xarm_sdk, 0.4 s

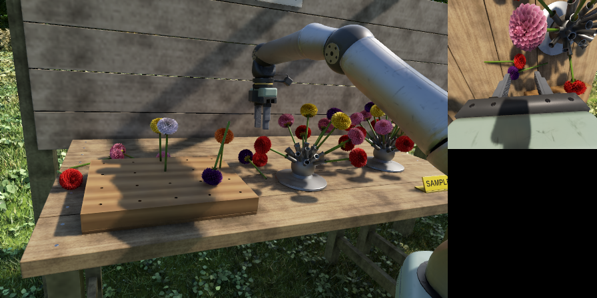R 595 -354 137, -12 7 -99, -76 64 13, 51. Base. Camera 205 537 349, 49 -82 -30, -84 -53 8
arm.set_servo_cartesian([594.8, -353.6, 137.0, 172.3, -1.5, -129.7])
arm.set_gripper_position(392)
base.move(0.0, 0.0, 0.0)

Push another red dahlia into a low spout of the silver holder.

arm.set_servo_cartesian([596.8, -360.7, 107.4, 169.9, 0.1, -132.7])
base.move(0.0, -0.1, 0.0)
